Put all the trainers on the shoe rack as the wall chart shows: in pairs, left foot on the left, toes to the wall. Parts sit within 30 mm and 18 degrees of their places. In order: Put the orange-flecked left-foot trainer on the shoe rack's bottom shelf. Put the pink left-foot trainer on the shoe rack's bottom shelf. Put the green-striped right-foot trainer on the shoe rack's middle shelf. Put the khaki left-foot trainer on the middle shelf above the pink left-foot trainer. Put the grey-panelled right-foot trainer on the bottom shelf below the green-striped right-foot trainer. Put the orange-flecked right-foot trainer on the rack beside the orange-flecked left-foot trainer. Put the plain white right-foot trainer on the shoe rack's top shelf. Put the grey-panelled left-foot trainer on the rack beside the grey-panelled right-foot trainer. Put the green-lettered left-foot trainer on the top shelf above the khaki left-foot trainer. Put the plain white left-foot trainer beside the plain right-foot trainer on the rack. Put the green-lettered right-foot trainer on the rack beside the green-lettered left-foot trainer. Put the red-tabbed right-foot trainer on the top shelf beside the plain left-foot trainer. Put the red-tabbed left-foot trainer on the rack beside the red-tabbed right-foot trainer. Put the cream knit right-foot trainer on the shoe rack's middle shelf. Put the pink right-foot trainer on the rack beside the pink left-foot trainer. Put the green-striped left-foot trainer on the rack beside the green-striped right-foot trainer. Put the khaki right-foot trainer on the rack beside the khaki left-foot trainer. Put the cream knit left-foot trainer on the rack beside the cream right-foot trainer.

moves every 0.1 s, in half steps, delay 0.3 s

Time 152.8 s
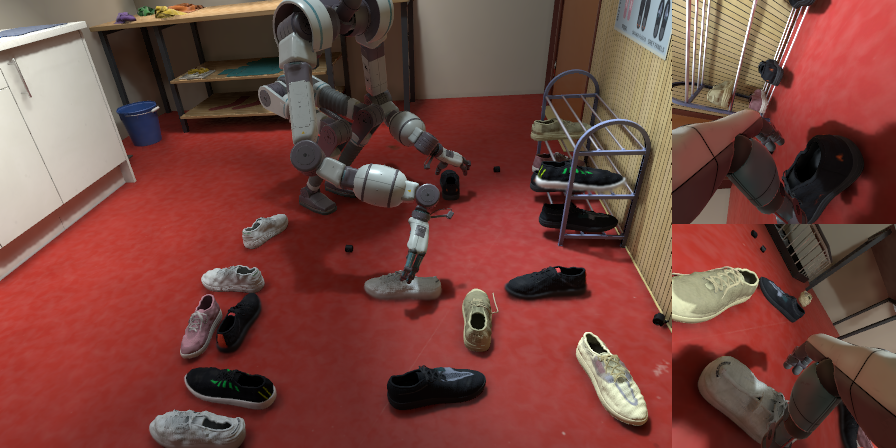C530 R540749583463593507481500402108t521494653i530622655m506622655e462662643 L615749761510582557401500517108t521506653i530378655m506378655e539675838

R501564501t500508500i500492500m500492500 L500558500t500490500i500510500m500511500
R501542501t500510500i500490500m500490500 L501534499t500490500i500510500m500511500
R500520500t500511500i500490500m500489500 L500514500t500490500i500511500m500511500
Rt500511500i500489500m500489500 Lt500496500i500511500m500511500
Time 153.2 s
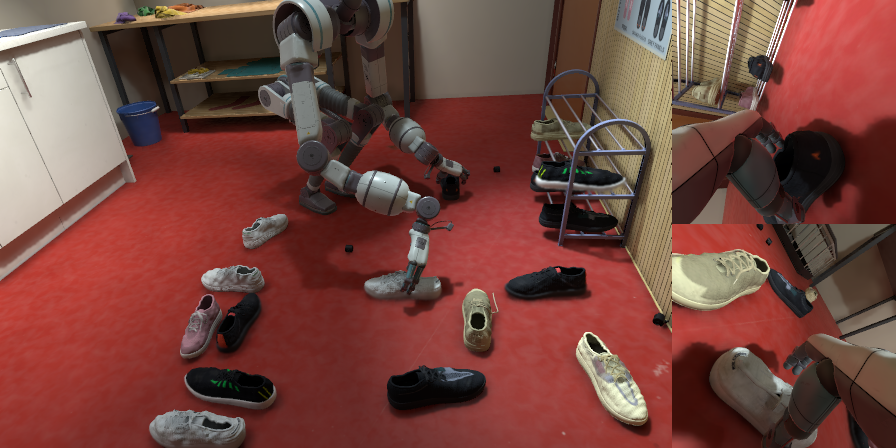C530 R540761583463593508481500402104t521496653i530621655m506621655e467663645 L615760761509582557401500517093t521499654i530386655m506386655e538677834

Rt500499500i500489500m500489500 L500502500t500503500i500499500m500511500
Rt500499500i500500499m499500500 Lt501491500i500504500m500502499
Rt501512500i500496500m500499499 Lt502478499i500509499m500502498
Rt501526499i500491500m500497499 Lt503467497i500517498m500505498
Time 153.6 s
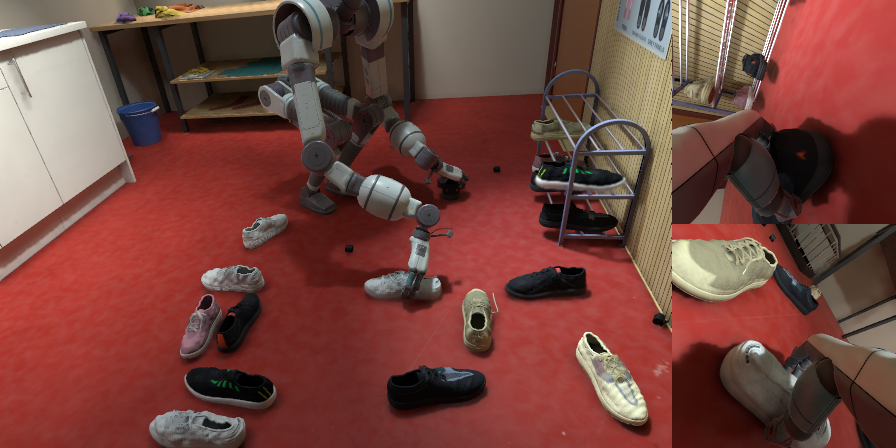C530 R540766583463593507481500402081t521507653i530609655m506608655e470664647 L615765761510582557401500517075t521492653i530396655m506398655e538677833

Rt502532498i500484500m500491499 Lt503471497
Rt501528498i500483500m500490499 L500498500t503470496i500520497m500512498
R500492500t501529497i500480499m500487498 L500490500i499521497
R500478500m500487498 L500476500t502473496i499520498e505496512
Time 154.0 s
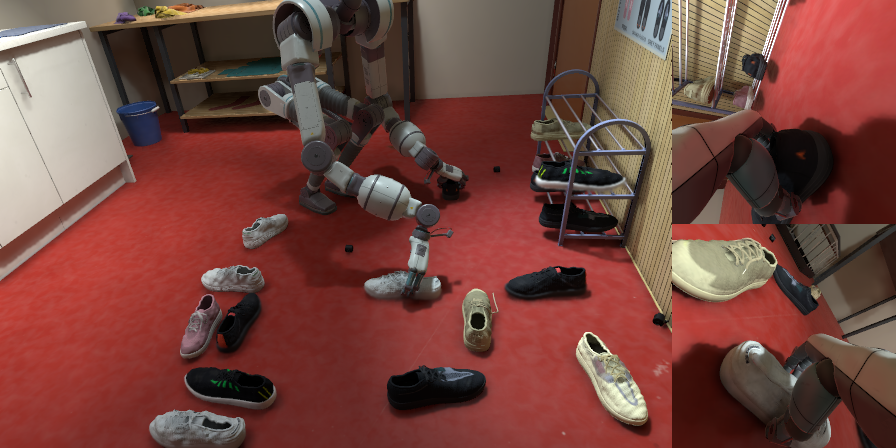C530 R540766583463593507481500402078t521508653i530607654m506607654e470664647 L615765761509582557401500517071t521489653i530397655m506399654e538677833

R501452499 L500452500e505492517
R500426497 L500428500e502490523
R501404499 L501404499e501490524
R500394500 L501394499e503490524
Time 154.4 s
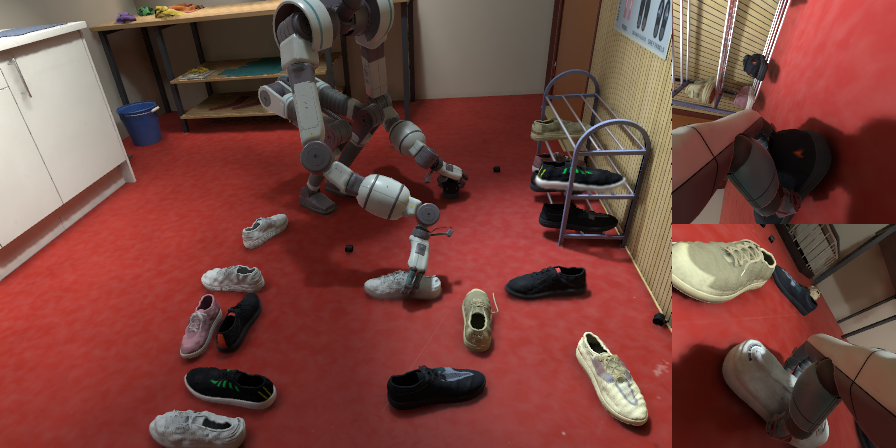C530 R540765583463593507481500402071t521512654i530605655m506604654e469664647 L615763761509582556401500517066t522486653i530399654m506401654e539677834

R503392503501496501500 L503400497501504499500e511490523
R504400504501492501500 L507412496503510500500
R511420509501484501500 L517438492503520500500t500474496
R518440516501474501500e474480478 L523462487503528500500
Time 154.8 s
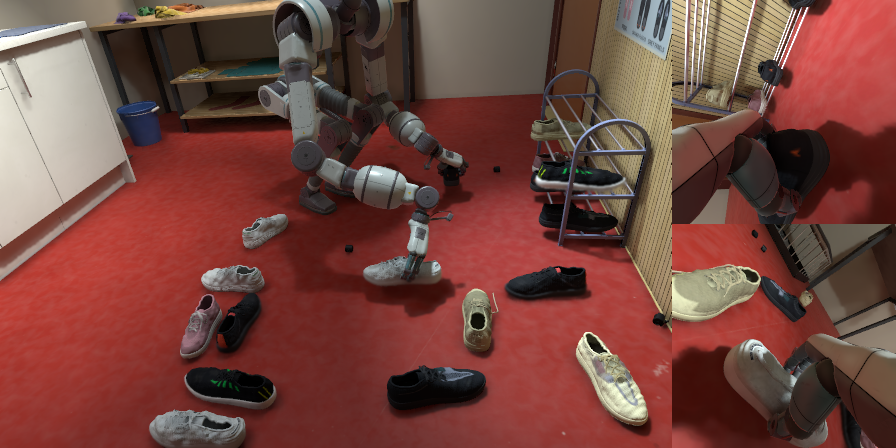C530 R540747583464593507481500402069t521514653i530604655m506603654e461661642 L615745761510582556401500517065t522485653i530400654m505402654e539675839

R520456522500466503500e473478476 L526480484501536499500
R523462525501462501500 L525484480500538500500
R525464526501460501500 L522488480500540500500
R526464528500460500500 L518488478500540500500t499474496i500518498m501509498e554466540
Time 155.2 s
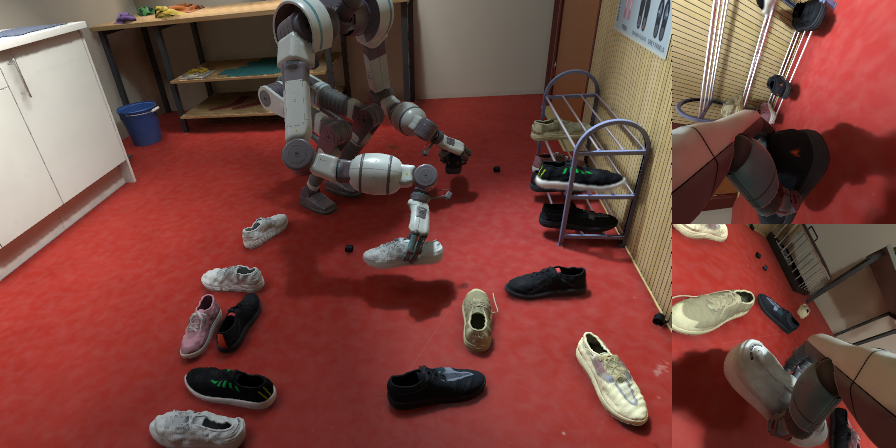C530 R542729585463593502493500400069t521514653i530603655m506603654e454657638 L618731759517582555405500530065t522485653i530400654m505402654e544671845

R526464531500462500500 L512488478500540500500e554462540
R524466532501462501500 L511488479500538500500e552462539
R527464532500462500500 L506488478499540501500
R526466533500460500500 L502488479499540501500
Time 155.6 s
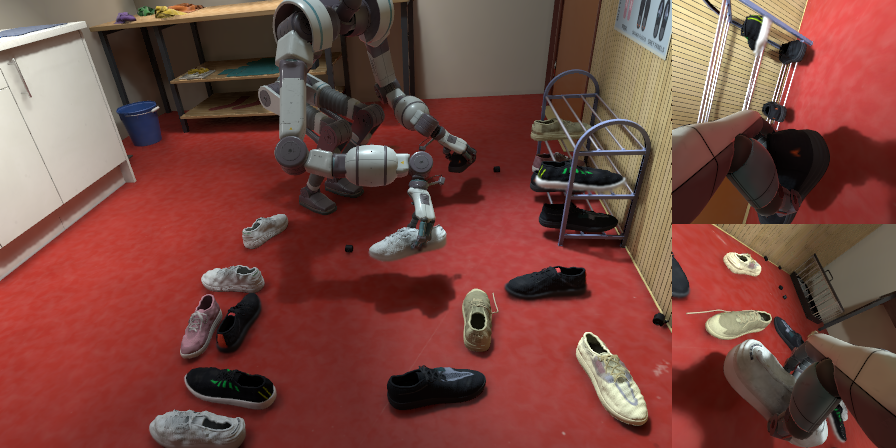C530 R547722590463592491521499402069t521514653i530603655m506603654e448654634 L623728755533582548417500556064t522485653i530400655m506402654e555665854

R527464535500460500500 L498488480500540500500
R524464535500462500500e481474480 L495490480500540500500
R524464538501462499500 L492488480500540500500
R524466540503462500500 L489488483500538500500
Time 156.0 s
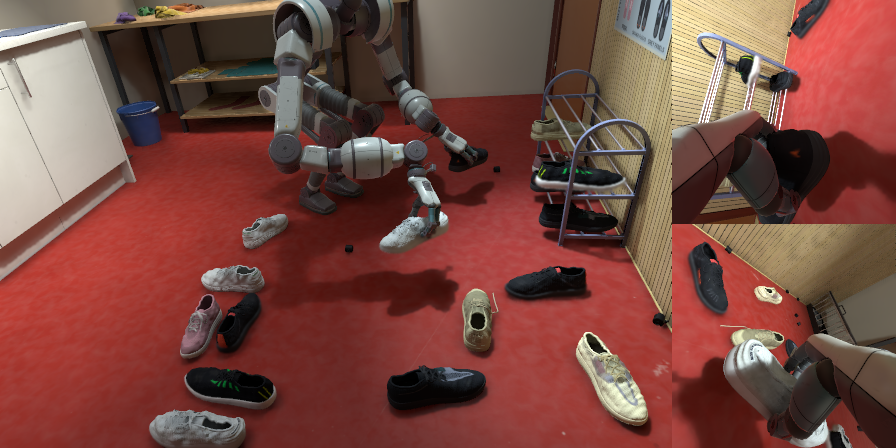C530 R553715597466592481548500412069t521514653i530603655m506603654e444650631 L625726750544582536437500577064t521485653i530400655m506402654e565657861

R524466543501460501500 L485488484499538501500
R525464542500460500500 L481488485499540501500e556444525
R524464543500462500500 L478488488500540500500e557442520
R523464545500462500500 L476488489500540500500
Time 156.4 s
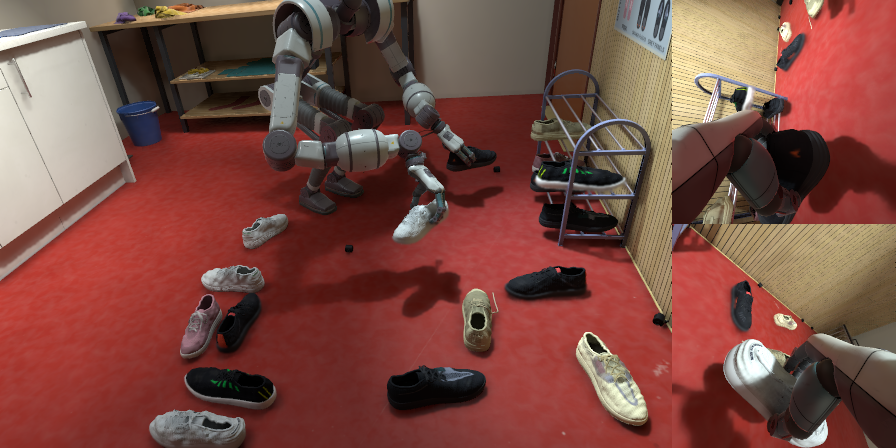C530 R558708604473592472571500430069t521514653i530603655m506603654e440645627 L624724745553582523461500592064t521485653i530400655m506402654e575648867

R521466546500460500500 L473488492500540500500
R520466547501460499500e491472478 L470488495499540501500
R520464550501462499500e495470477 L468488497499540501500
R518464549500462500500 L465488500500540500500
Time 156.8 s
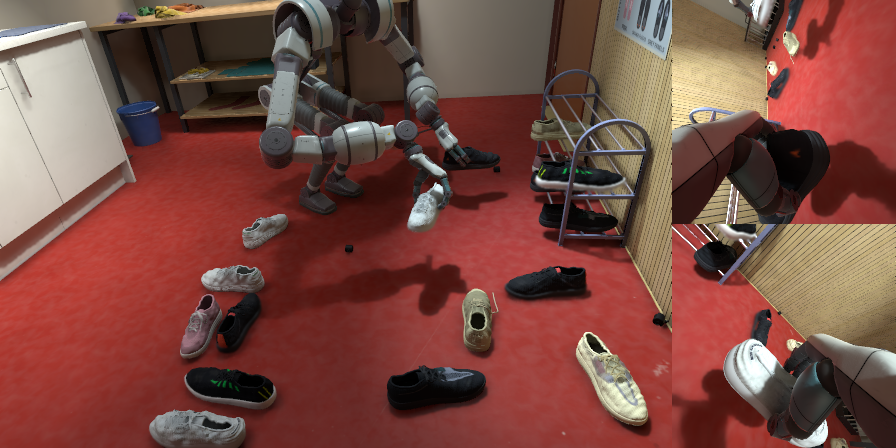C530 R564700613481592465588500453069t521514653i530603655m506603654e438641624 L619721742557582507489500599064t521485653i530400655m506402654e586636871

R518464552500460500500 L463488504500540500500
R515466551500460500500 L461488509500540500500
R515464551501462499500 L460490510500540500500
R514464553503462500500 L458490514500540500500
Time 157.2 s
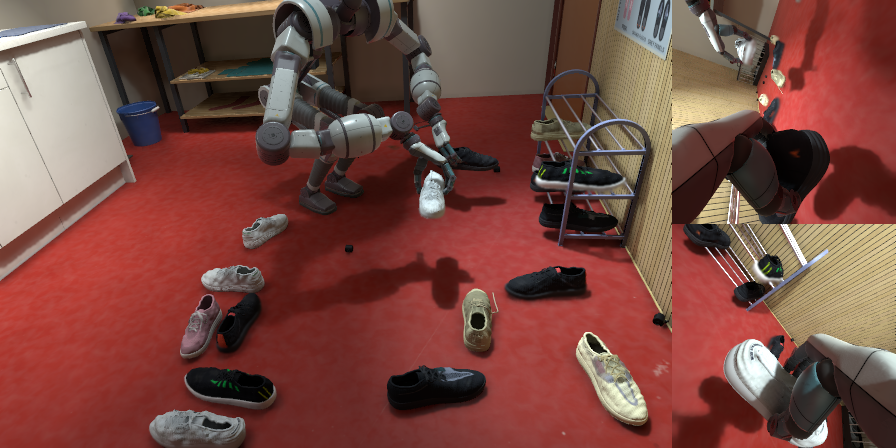C530 R568693624492592461598500480069t521514653i530603655m506603654e436635620 L612719740557582490518500598064t521485653i530400655m506402654e596625874

R512466554501460501500 L458488517501538501500
R511466553500460500500 L458488520501538501500
R509466554500460500500e509468478 L464490520499534501500
R507464554500462500500e512466478 L470492517499528501500
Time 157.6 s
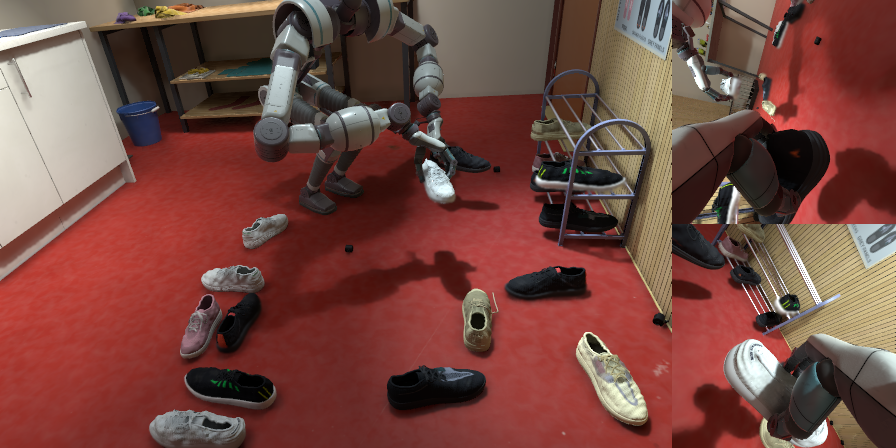C530 R572686635504592460600500509069t521514653i530603655m506603654e436630616 L604717742552582474546500589064t521485653i530400655m506402654e604613875

R507462557500462500500 L481496512500516500500
R505464555503460500500 L494498505500508500500
R504466554503460500500 L497500503
R501466554500460500500 L500498500
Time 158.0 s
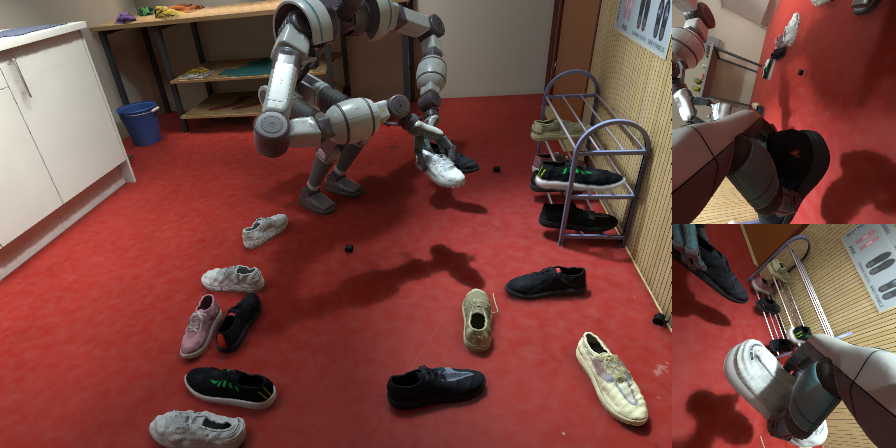C530 R574679646515591462593500537069t521514653i530603655m506603654e438624612 L595715745543582462566500575064t521485653i530400655m506402654e611603874

R501466554500462500500
R498464554501462501500
R498464554501460501500
R497464552500460500500
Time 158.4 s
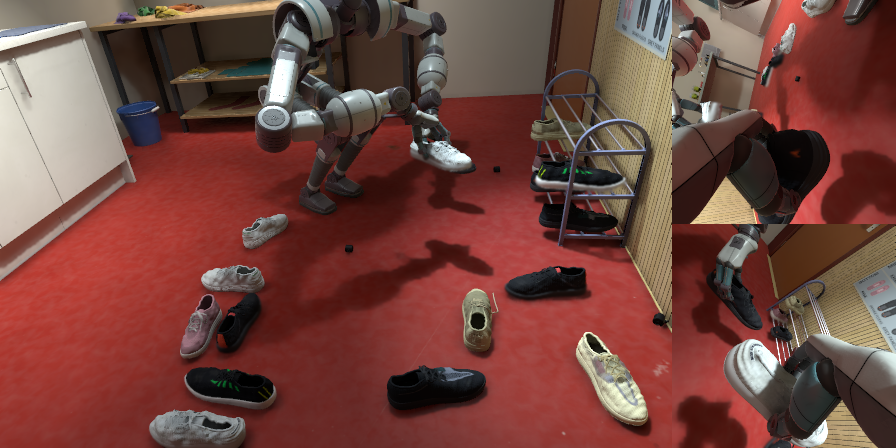C530 R575672658525591468578500562069t521514653i530603655m506603654e441619608 L594715746542582461568500573064t521485653i530400655m506402654e612601874

R495466551500460500500
R494466549501462501500e532474484
R496472542501468501500e529478487
R496478531501476501500e523486492
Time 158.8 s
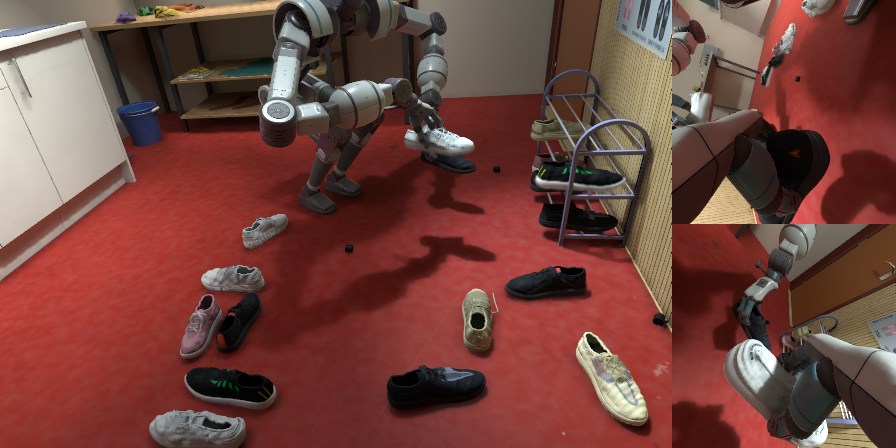C530 R575665670533591476558500582069t521514653i530603655m506603654e446614605 L594715746542582461568500573064t521485653i530400655m506402654e612601874

R498488518e513496496
R498494507500496500500e506498497
Re501498499
R500498500
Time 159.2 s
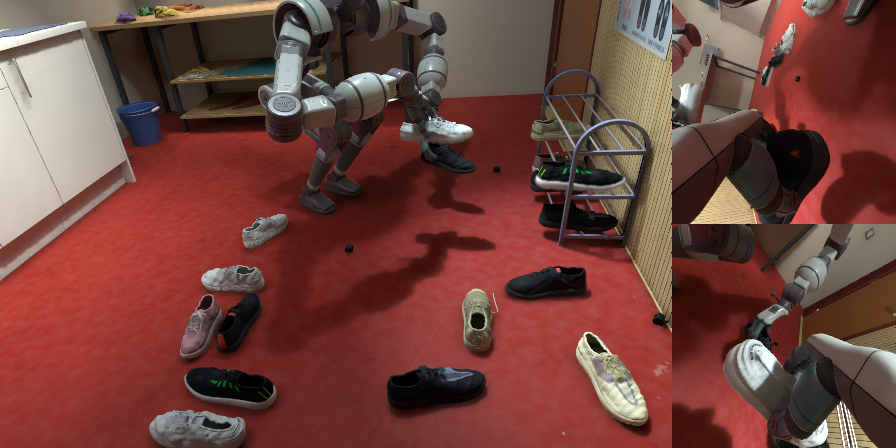C530 R574659679538591485537500593069t521514653i530603655m506603654e452609603 L594715746542582461568500573064t521485653i530400655m506402654e612601874

hold
hold
B501501500
B508504501
B521511502
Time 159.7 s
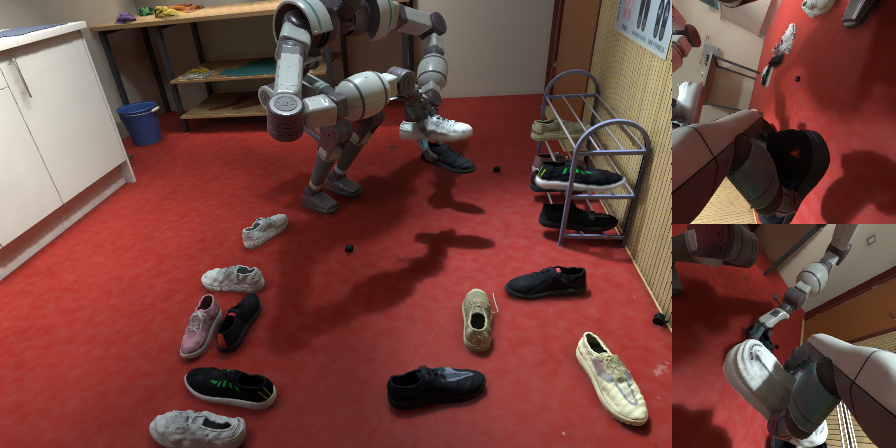C530 R574659680538591485535500594069t521514653i530603655m506603654e453609603 L594715746542582461568500573064t521485653i530400655m506402654e612601874

B535519502
B545524503
B548525503
B543523503
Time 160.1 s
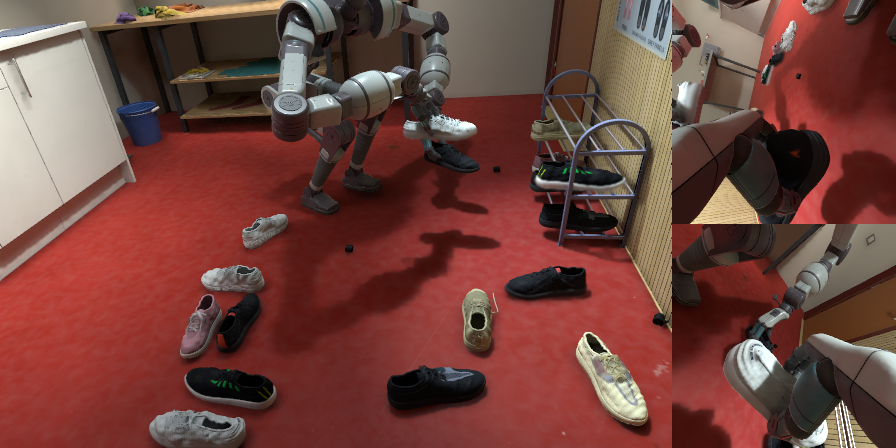C530 R582659678538591485535500594069t521514653i530603655m506603654e462609600 L603714744542582461568500573064t521485653i530400655m506402654e620601872

B533518502
B519510501
hold
hold
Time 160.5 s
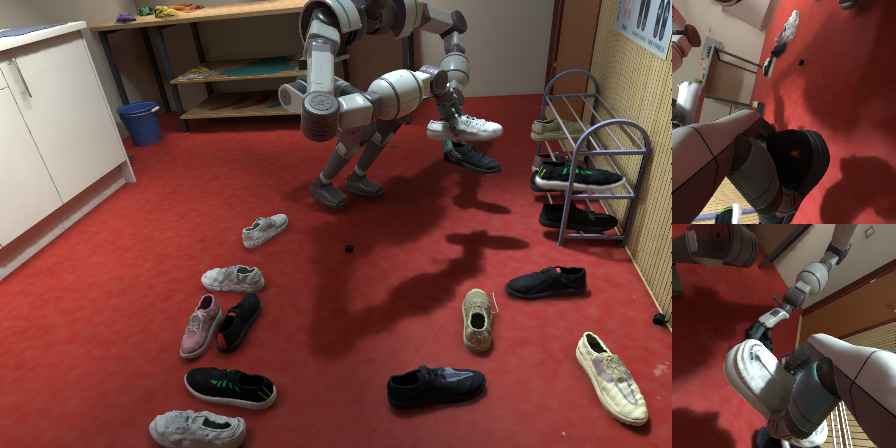C530 R602659674538591486534500594069t521514653i530603655m506603654e479609596 L622715741542582461567500574064t521485653i530400655m506402654e636601869

hold
hold
hold
hold
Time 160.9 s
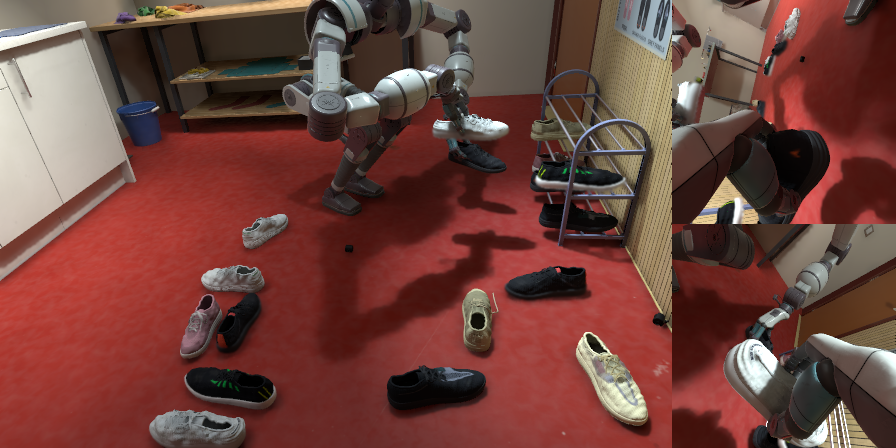C530 R605659674538591486534500594069t521514653i530603655m506603654e485609594 L624714740542582461567500574064t521485653i530400655m506402654e641601867

hold
L500506492499494499500
L504518480497488497500
L506536462496478496500
L511548450493470493500
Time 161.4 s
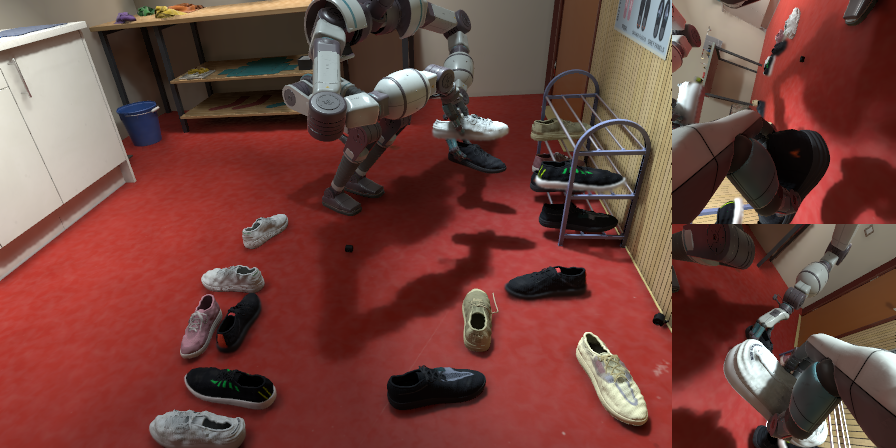C530 R605659674538591486534500594069t521514653i530603655m506603654e485609595 L625715740542582461567500574064t521485653i530400655m506402654e641601868

L511556444493464493500
L513558443495462491500
L514560444495462488500
L517558447495462488500
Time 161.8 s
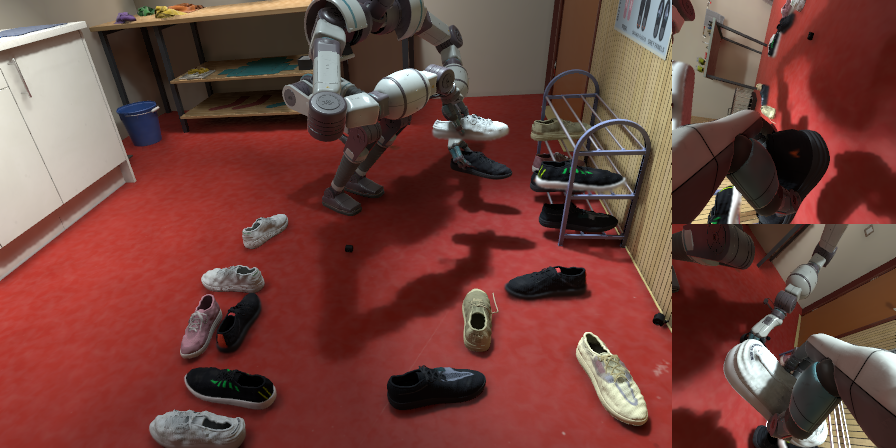C530 R605659674538591486534500594069t521514653i530603655m506603654e485609595 L627723731551579467553501585064t521485653i530400655m506402654e632617867

L530548456498468491500
L549534461497476494500
L574518468497488494500
L589508473
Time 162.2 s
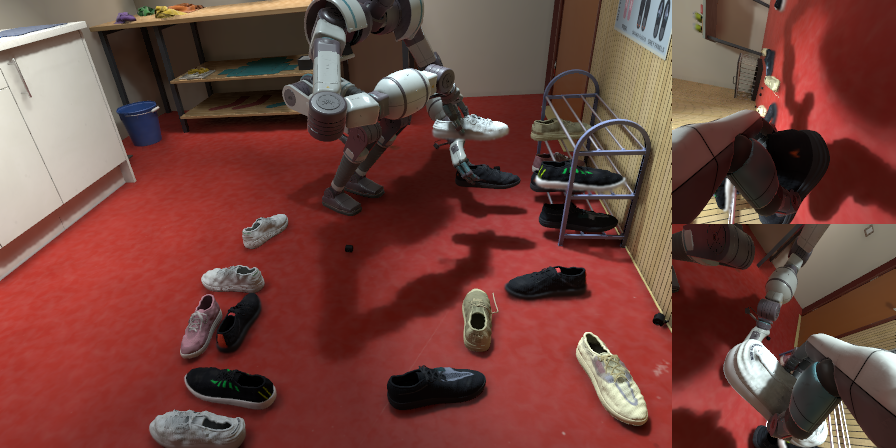C530 R605659674538591486534500594069t521514653i530603655m506603654e485609594 L632737720564575482527501596064t521485653i530400655m506402654e605649858

L600502476e571490465
L602500478500500500500
L602500478
Rt502525497i499483498m501491499 L602500478
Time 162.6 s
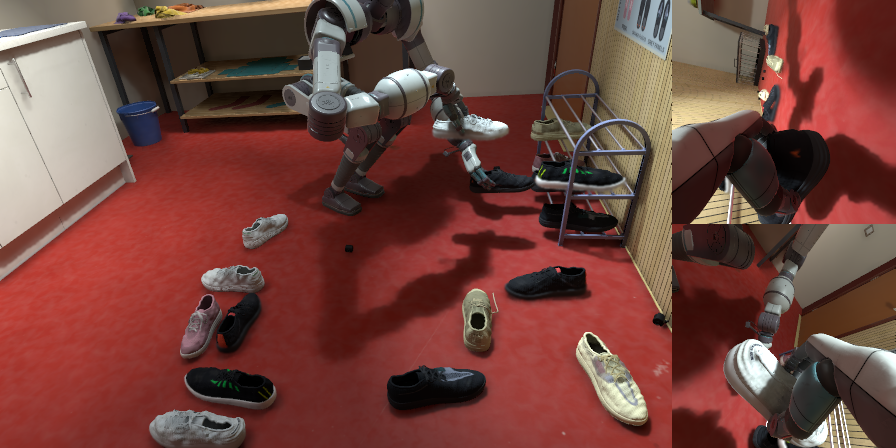C530 R605659674538591486534501594069t521514653i530603655m506603654e485609595 L647740714566573485521501598064t521485653i530400655m506402654e606654852

L602500478
L602500478
L599500478
L596500480
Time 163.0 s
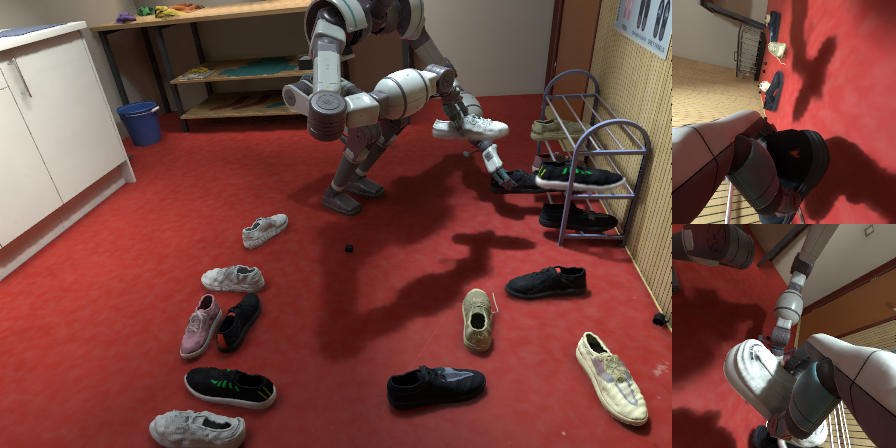C530 R605659674538591486534501594068t521514653i530603655m506603655e485609595 L669741709566574485521501598064t521485653i530400655m506402654e621651845

L589498482
L579498482
L569498483500500503500
L561500487
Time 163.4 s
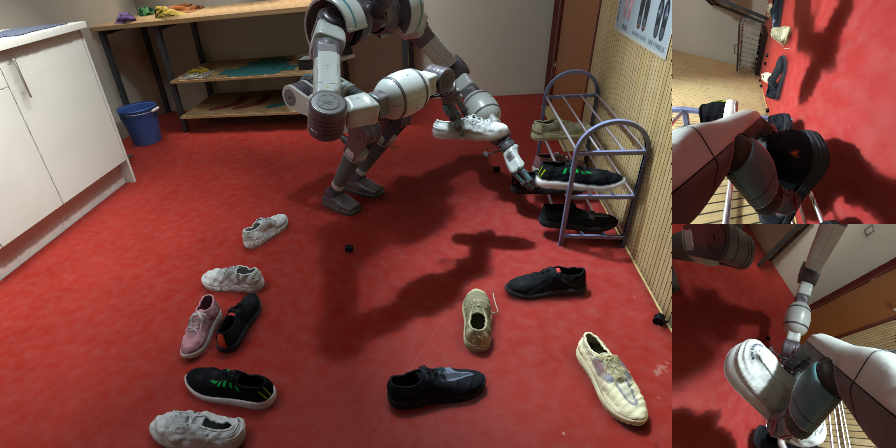C530 R605659674538591486534501594068t522514653i530603655m506603655e485609595 L690741705566574485521501598064t521485653i530400655m506402654e633647836

L553510490500500503500
L540526491t500480498i499513499m500507499
L529536493501500501500t500493500i500504500m500502500
L520538495501500501500t500501500i500499500m500499500
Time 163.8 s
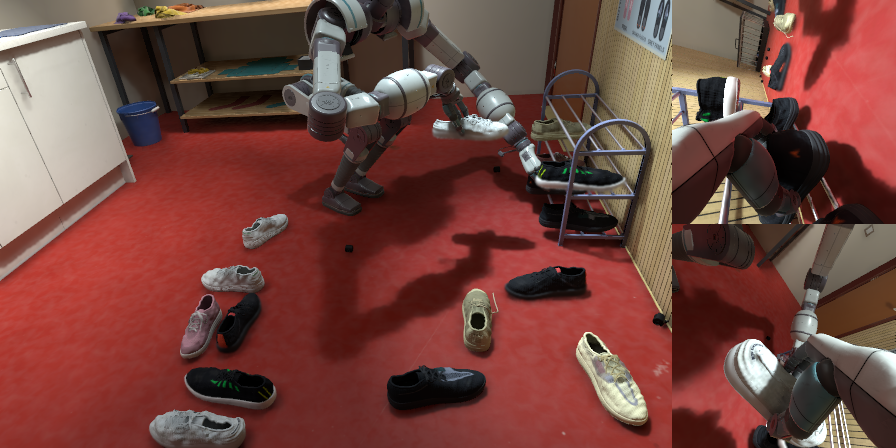C530 R605659674538591486534501594068t522514653i530603655m506603655e485609595 L704742702565575485521501598064t521485653i530400655m506402654e643643828

L513530496
L507522499m500499500
L504512499500500500500t499500500i500500499m500499500
Lt500502500i500498500m500497500
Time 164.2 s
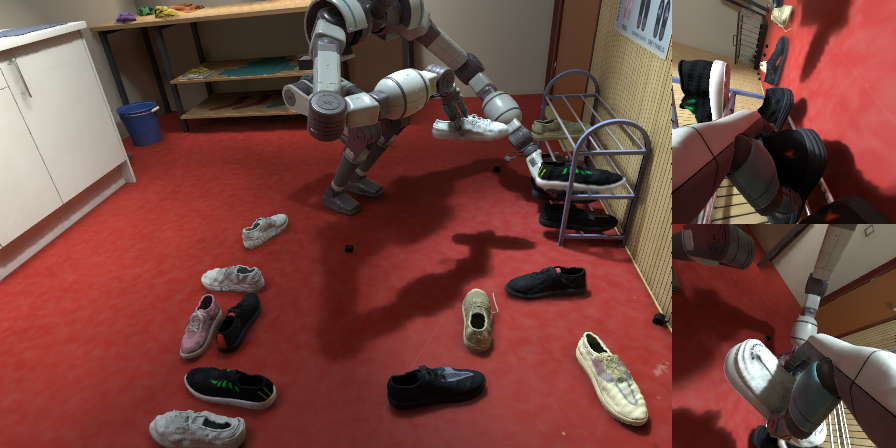C530 R605659674538591486534501594068t522514653i530603655m506603655e485609595 L710749701564576485521501598068t521488653i530398655m506400655e646643821

Lt500505500i500494500m500492500
Lt501507500i500491501m500491500
Lt501505500i500494500
Lt500501500i500499500
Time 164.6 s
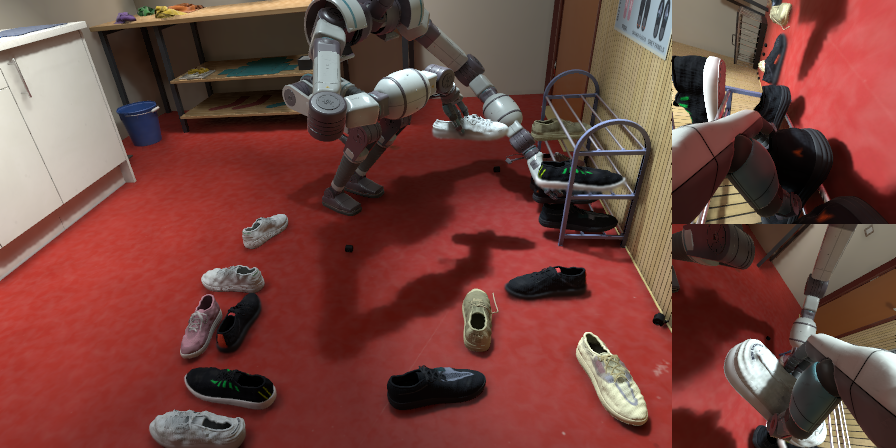C530 R605659674538591486534500594068t522514653i530603655m506603655e485609595 L711751700564576485521501598073t521490653i530396654m506398655e646644818

Lt500499500
hold
hold
L499500501
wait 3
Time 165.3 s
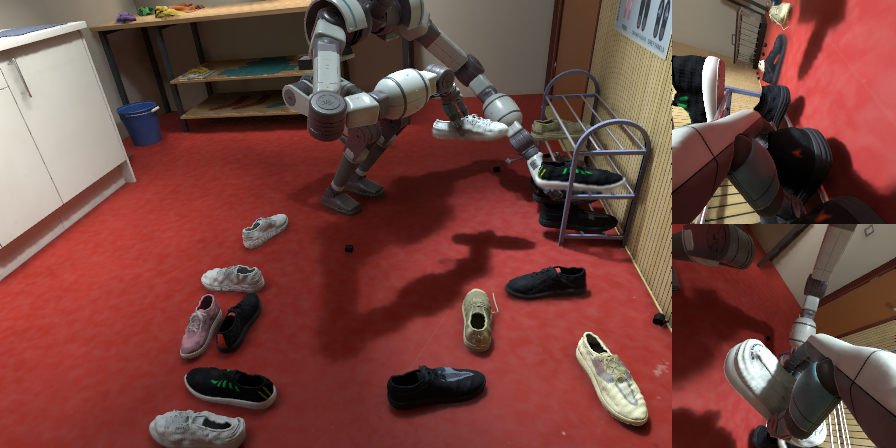C530 R605659674538591486534500594068t522514653i530603655m506603655e485609595 L711752700564576485521501598084t521494653i530390655m506390655e646644818

R516498496 L500494500t500502500i500498500m500498500
R536498495500500497500 L500484500
R566498489 L501466501m500499500
R587498483499502496500 L499448501m500499500
R601496481 L494438503t500502500i500498500m500498500
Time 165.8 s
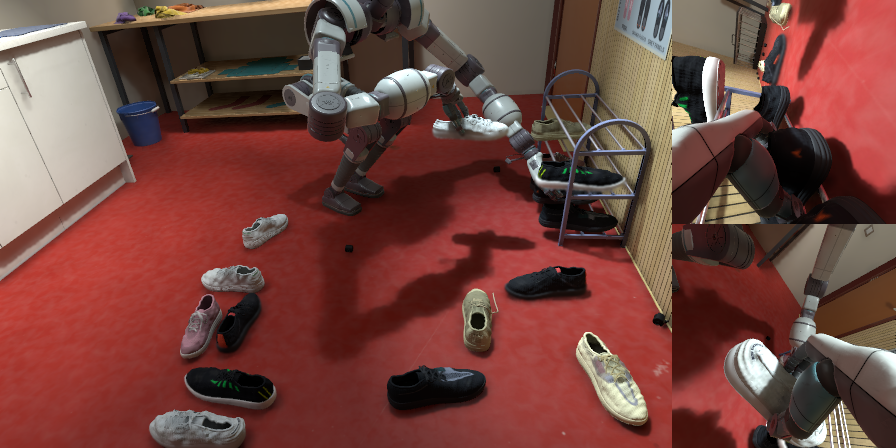C530 R606659673538591486534500594068t522514653i530603655m506602655e486609595 L711751701564576485521501598084t521494653i530390655m506390655e646644819

R604498481499500496500e583504508 L481440503
R604498478e584500510 L456452511
R603500477e580502514 L428470516
R602502478e580502516 L406484521
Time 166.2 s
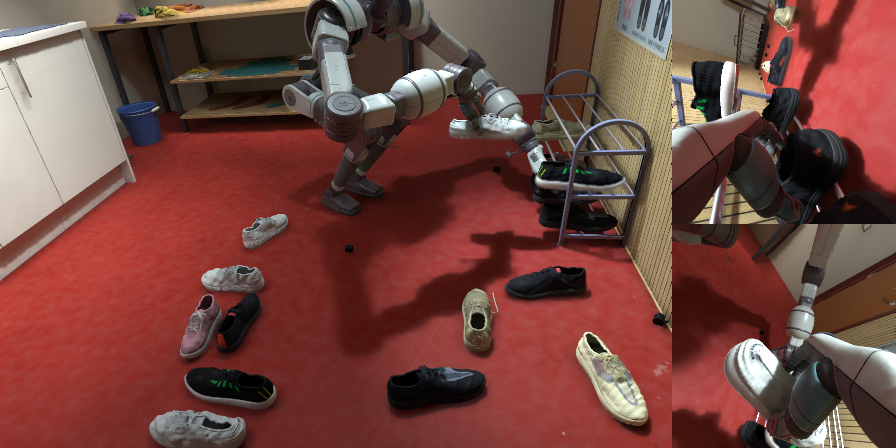C530 R623659670540591485535500594068t522514653i530603655m506602655e499612596 L710742701564576485521501598088t521496653i530388655m506388655e649639824

R602502478e580500519 L394490523e454516553
R600502476e580500522 L388494526
R600500476e578498526 L390494527500502500500t500502500i500498500m500498500
R600500476e578498529 L392488530501510501500t500505500i500495500m500495500
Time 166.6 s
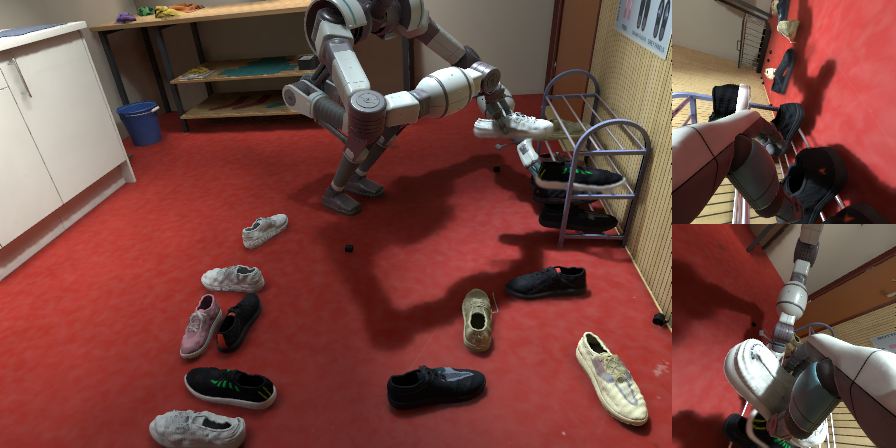C530 R648659665541590485534500594068t522514653i530603655m506602655e521612600 L694734704563576486521501598090t521497653i530387655m506387655e642638836

R600500476e578496532 L398478536500516503500t500509500i499492500m500492500
R600502476e579494533 L402472546501524504500m500493500
R596502478e578492538 L404468552503528506500
R589502479500502500500e573494539 L408464557503530506500i500499500
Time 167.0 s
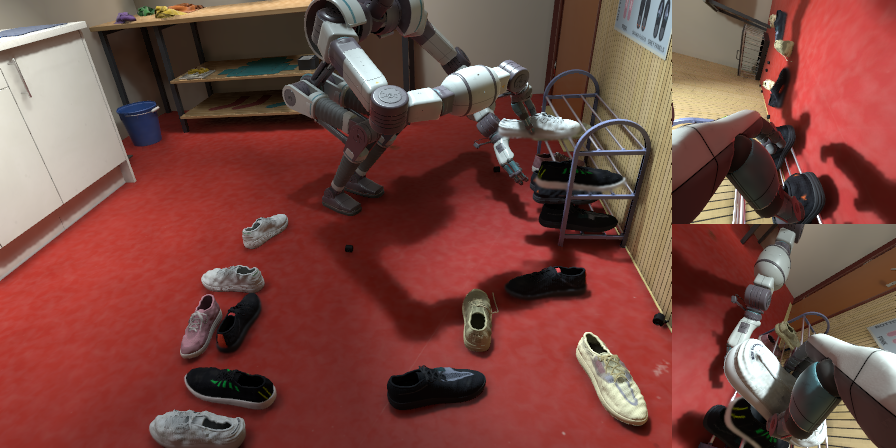C530 R666660660541590486534500594068t522514653i530603655m506602655e534612604 L673732710563576484524501597094t521499653i530385655m506385655e635639844

R582502480e568492539 L409464558503530506500
R570506482e562492538 L409466561504530504500
R565508482500500500500t501519498i499488499m500494499e558492540 L412466561504530504500
R556510484t500506500i500496500m500498500e552492536 L415468561505530506500
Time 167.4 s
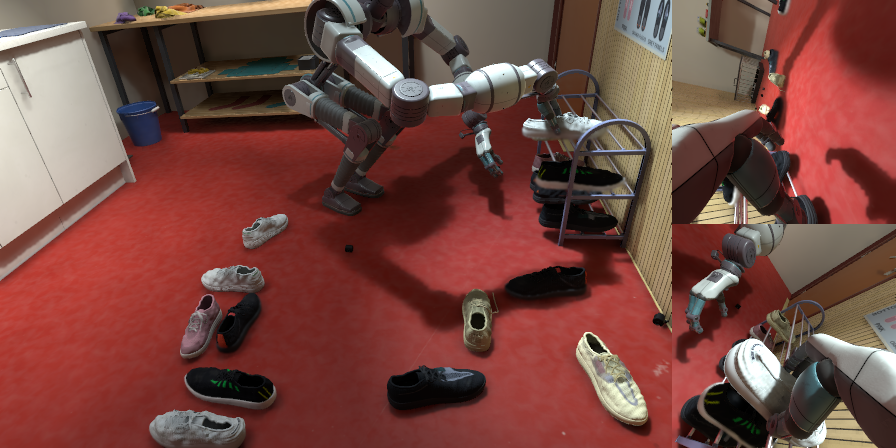C530 R687661656540590486535499594068t522514653i530603655m506602655e551611612 L653725720557578474541501591108t521506653i529378655m506378655e637626856

R547514487500500503500t500499500i500501500m500501500 L425472557505526506500
R533516489 L446478544503520503500
R522514494t500499500i500501500m500501500 L465488529500512503500
R510512496i500502500m500502500 L484496515500506503500
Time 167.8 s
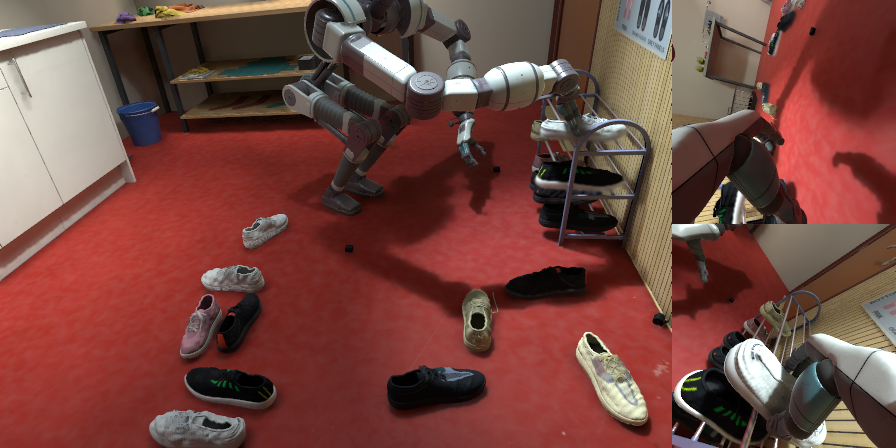C530 R701663652539591487534499594069t522513653i530603655m506603655e564609621 L633718732548581465559500580108t521506653i530378655m506378655e641610864

R506510497t500497500i500503500m500504500
R503508497t500494500i500507500m500507500 L500500500
Rt500490500i500510500m500511500
Rt500491500i500509500m500507500
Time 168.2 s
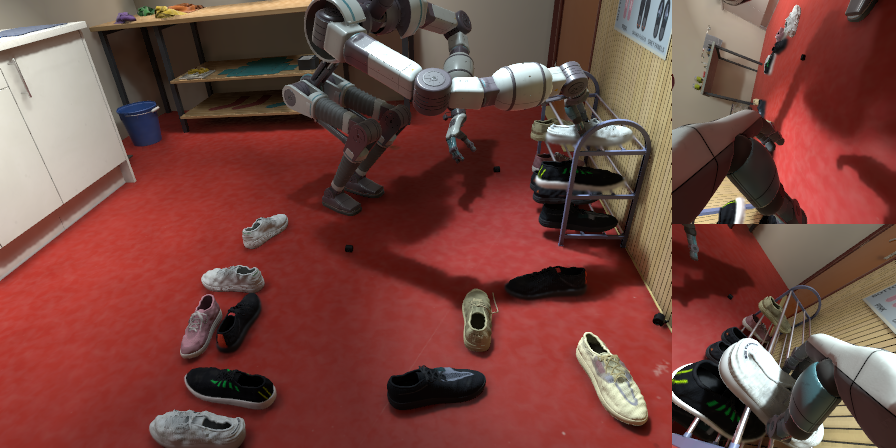C530 R706665651538591487534499594074t522511653i530605655m506604655e569609625 L624714739543581461567500574108t521506653i530378655m506378655e642602867

Rt500496500i500503500m500503500
Rt500501500i500498500
Rm500499500
hold
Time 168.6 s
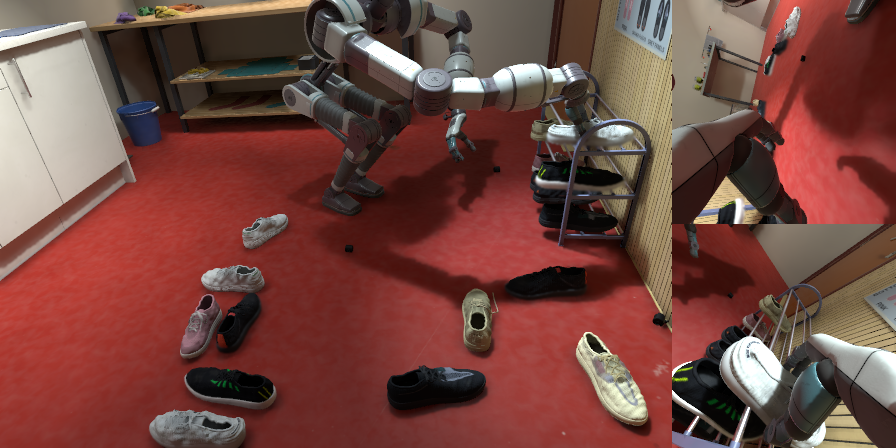C530 R706666650539591486534500594093t522502654i530615655m506615655e569609626 L624714738542582461567500574108t521506653i530378655m506378655e642602867

R497500500
hold
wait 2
R501494501
R500484503
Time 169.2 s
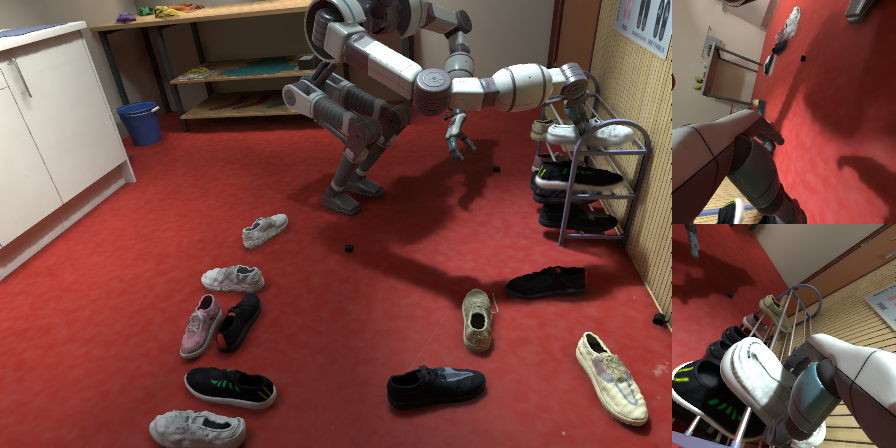C530 R706666650539591486535500594091t522502654i530614655m506614655e569609625 L624714739542582461567500574108t521506653i530378655m506378655e642601867

R501464504
R501448504
R500434503
R496432504e499464482
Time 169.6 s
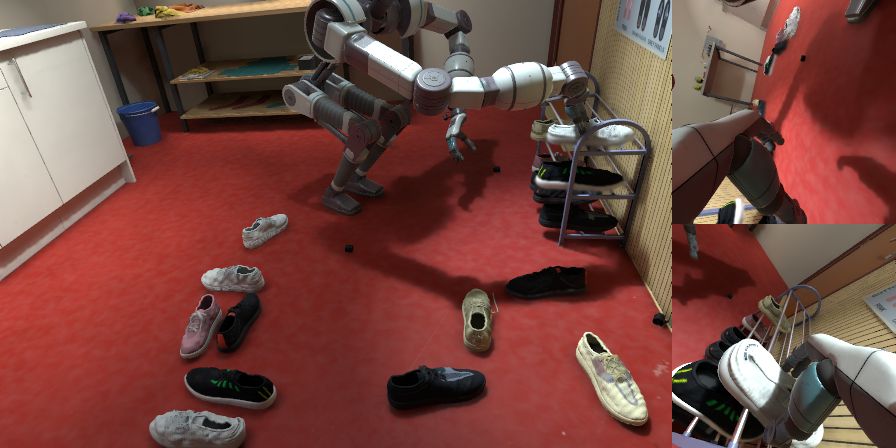C530 R706664651539591486534500594091t522502654i530614655m506614655e569609625 L624714739542582461567500574108t521506653i530378655m506378655e642601867

R478438506
R457452512
R426472516501500501500
R404484520
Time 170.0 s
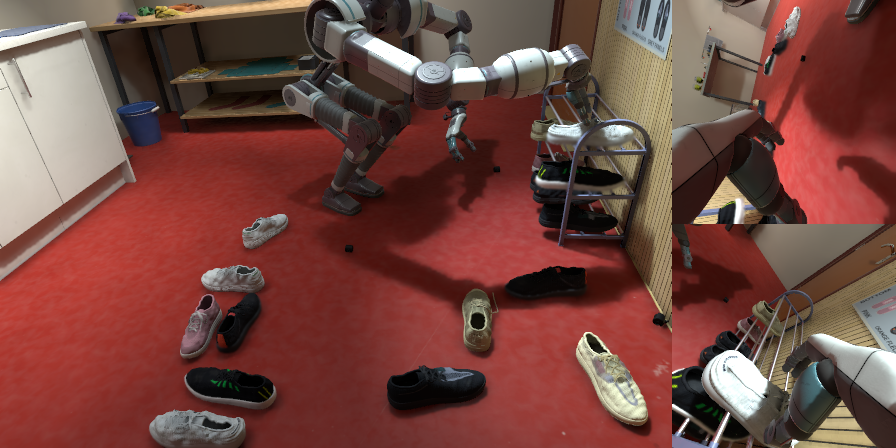C530 R706650651539591486535500594091t522502654i530614655m506614655e569603622 L624714739542582461567500574108t521506653i530378655m506378655e642602867

R390494522e409510442
R388496523e408506446
R388500523e410506452
R389504520501500501500t500497500i500503500m500503500e411510459
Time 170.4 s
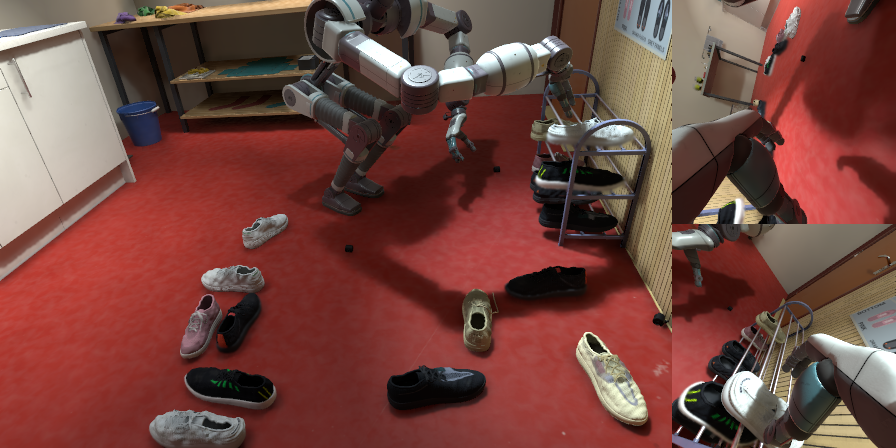C530 R689644655539591486535500594091t522502654i530614655m506614655e557602613 L624714738542582461567500574108t521506653i530378655m506378655e642601867

R390516513501502501500t500493500i500506500m500506500e408512465
R395530506501504501500t500492500i500508500m500508500
R398546498501506501500
R400556491503508503500
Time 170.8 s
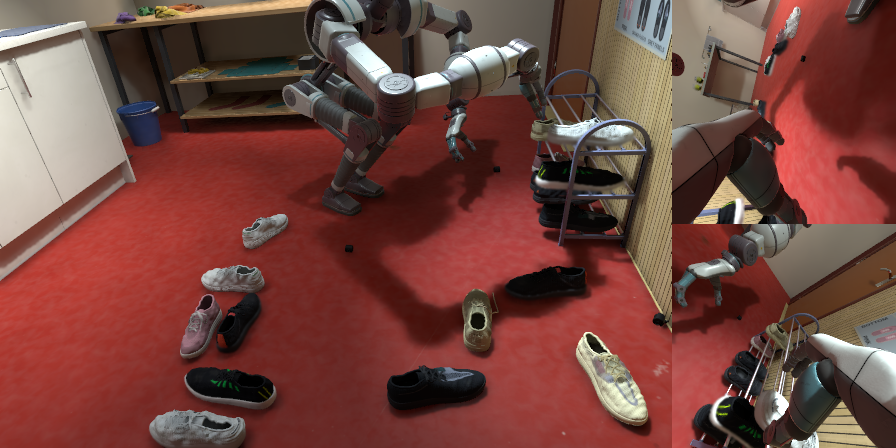C530 R666644660539591485535500594094t522501654i530615655m506615655e538604602 L624714739542582461567501574108t521506653i530378655m506378655e642602867

R403560488501508504500
R403560488500508503500e402514487
R403560488501508501500e398512492
R402560487501510501500e397510497
